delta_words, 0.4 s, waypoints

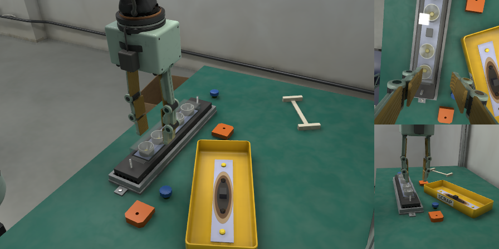R -93 456 645, 0 100 2, 86 1 -51, 61. Camera 578, -2 57 82, 100 4 0

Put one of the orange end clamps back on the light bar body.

R left 26 down 16 near 124 tipnear 1
